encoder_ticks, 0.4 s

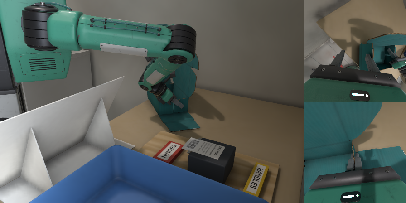R joints 85 23 -124 107 21 -74 121, 616 -96 43, 76 -8 -65, -11 -99 -1, 2. L joints 64 54 -75 102 78 -54 34, 641 218 129, 34 -44 -83, -27 -89 36, 67. Torso joints 649. Base. Camera 105 -1077 511, 32 87 -38, 94 -35 0
3014,2307,633,3269,2284,1202,3422,2,2780,2664,1200,3212,2935,1433,2430,67,649,0,0,2048

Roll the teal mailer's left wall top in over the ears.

3010,2300,629,3265,2277,1192,3423,0,2835,2546,1145,3264,2730,1289,2678,67,650,0,0,2048
